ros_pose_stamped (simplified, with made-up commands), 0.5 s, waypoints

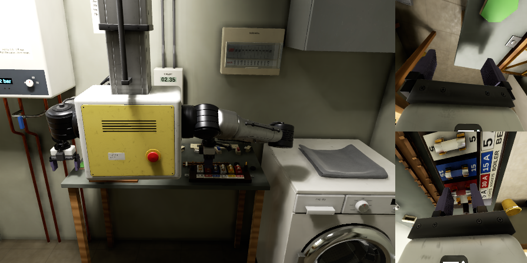R 336 -286 62, 0 0 -100, -100 4 0, 37. L 327 395 55, 0 0 -100, 0 -100 0, 94. Base. Camera -829 -147 698, 93 -7 -37, -6 -100 2
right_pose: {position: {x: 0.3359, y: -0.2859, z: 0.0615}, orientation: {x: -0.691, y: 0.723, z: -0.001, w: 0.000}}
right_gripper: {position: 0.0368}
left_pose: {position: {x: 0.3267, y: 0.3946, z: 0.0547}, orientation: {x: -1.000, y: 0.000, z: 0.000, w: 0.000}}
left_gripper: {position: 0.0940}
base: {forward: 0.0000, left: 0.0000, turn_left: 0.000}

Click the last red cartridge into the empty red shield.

right_pose: {position: {x: 0.3352, y: -0.2858, z: 0.0493}, orientation: {x: -0.691, y: 0.723, z: -0.001, w: 0.000}}
right_gripper: {position: 0.0278}
left_pose: {position: {x: 0.3266, y: 0.3944, z: 0.0547}, orientation: {x: -1.000, y: 0.000, z: 0.000, w: 0.000}}
